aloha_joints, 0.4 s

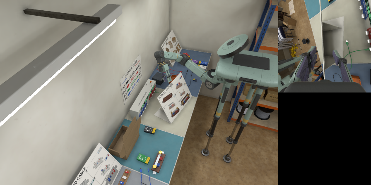R joints 27 104 -59 83 135 -112 8, 612 200 303, -41 29 -86, 84 -25 -48, 50. Torso joints 602. Base. Camera 197 1523 1517, 34 -63 -70, -91 -41 -8
[0.471, 1.813, -1.036, 1.456, 2.352, -1.959, 0.140, 0.42, 0.602, 0.000, 0.000, 0.000]

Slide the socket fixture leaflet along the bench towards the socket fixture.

[0.470, 1.788, -1.021, 1.483, 2.362, -1.952, 0.122, 0.42, 0.602, 0.000, 0.000, 0.000]
